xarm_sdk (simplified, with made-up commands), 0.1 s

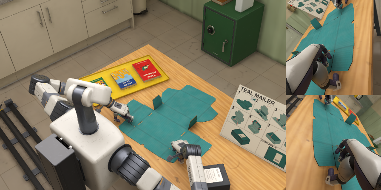R 442 -119 11, 6 13 -99, 42 90 14, 29, tips 16 16 107, 16 78 107, 6 43 75, -10 40 66, -21 39 59. L 427 258 9, 7 -12 -99, -50 85 -14, 29, tips 16 -16 107, 16 -77 107, 6 -44 74, -10 -40 66, -22 -39 60. Base. Camera -428 -854 1500, 49 54 -68, 70 -71 -6
right.set_servo_cartesian([441.9, -118.8, 10.6, 172.0, 0.0, 154.7])
right.set_gripper_position(258)
right.move_thumb(15.7, 16.5, 107.0)
right.move_index(16.2, 77.7, 107.3)
right.move_middle(6.0, 43.5, 74.5)
right.move_ring(-9.7, 40.0, 66.2)
right.move_little(-21.2, 39.0, 59.4)
left.set_servo_cartesian([426.8, 258.4, 8.9, -171.9, 0.2, -149.6])
left.set_gripper_position(259)
left.move_thumb(16.0, -16.2, 106.8)
left.move_index(16.0, -77.3, 107.2)
left.move_middle(5.9, -43.7, 74.5)
left.move_ring(-10.1, -40.0, 65.9)
left.move_little(-21.6, -38.7, 59.9)
base.move(0.0, 0.0, 0.0)

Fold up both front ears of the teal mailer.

right.set_servo_cartesian([441.4, -119.7, 4.6, 172.0, 0.0, 154.7])
right.set_gripper_position(255)
right.move_thumb(15.8, 16.5, 107.0)
right.move_index(15.9, 77.2, 106.7)
right.move_middle(6.0, 43.5, 74.8)
right.move_ring(-9.8, 40.1, 66.6)
right.move_little(-20.9, 39.1, 59.4)
left.set_servo_cartesian([427.2, 257.1, 2.9, -171.9, 0.2, -149.6])
left.set_gripper_position(261)
left.move_thumb(15.9, -15.7, 106.3)
left.move_index(16.1, -78.0, 107.2)
left.move_middle(5.9, -43.7, 74.4)
left.move_ring(-10.2, -40.0, 65.7)
left.move_little(-20.7, -38.6, 59.5)
base.move(0.0, -0.1, 0.0)
